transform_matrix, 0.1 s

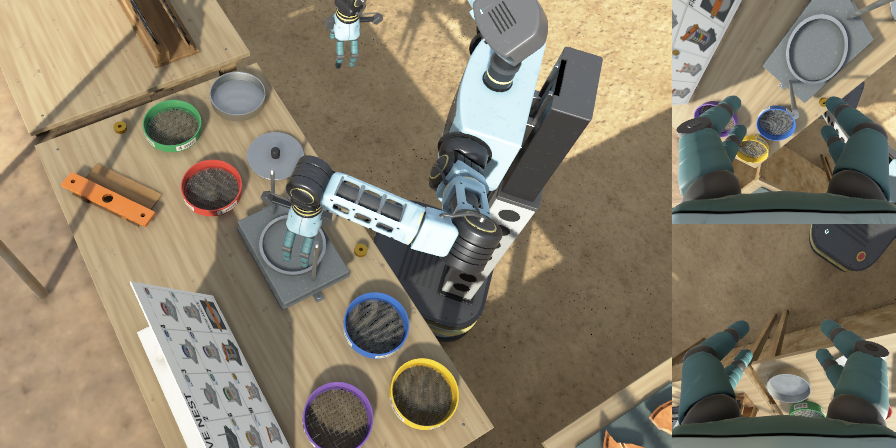R 447 -134 185, 4 -10 -99, -48 87 -11, 74, tips 19 -44 131, 19 46 131, -19 46 131, -19 -46 131. L 332 479 293, 0 0 -100, 0 -100 0, 88, tips 19 52 131, 19 -53 131, -19 -53 131, -19 53 131. Base. Camera 169 1035 1458, 9 -46 -88, -94 -32 8
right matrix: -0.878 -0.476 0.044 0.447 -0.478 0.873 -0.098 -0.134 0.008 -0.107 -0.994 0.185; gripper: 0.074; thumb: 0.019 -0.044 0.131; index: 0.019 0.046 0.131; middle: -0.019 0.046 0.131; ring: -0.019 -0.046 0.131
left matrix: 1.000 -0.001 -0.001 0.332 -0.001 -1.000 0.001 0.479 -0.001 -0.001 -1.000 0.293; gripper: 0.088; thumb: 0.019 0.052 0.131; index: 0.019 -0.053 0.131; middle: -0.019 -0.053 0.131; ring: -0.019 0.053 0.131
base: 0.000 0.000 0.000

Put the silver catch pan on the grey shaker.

right matrix: -0.608 -0.779 0.155 0.512 -0.794 0.597 -0.115 -0.087 -0.003 -0.193 -0.981 0.164; gripper: 0.053; thumb: 0.019 -0.032 0.131; index: 0.019 0.035 0.131; middle: -0.019 0.035 0.131; ring: -0.019 -0.035 0.131
left matrix: 1.000 0.000 -0.001 0.332 0.000 -1.000 0.000 0.479 -0.001 0.000 -1.000 0.296; gripper: 0.068; thumb: 0.019 0.041 0.131; index: 0.019 -0.042 0.131; middle: -0.019 -0.042 0.131; ring: -0.019 0.042 0.131
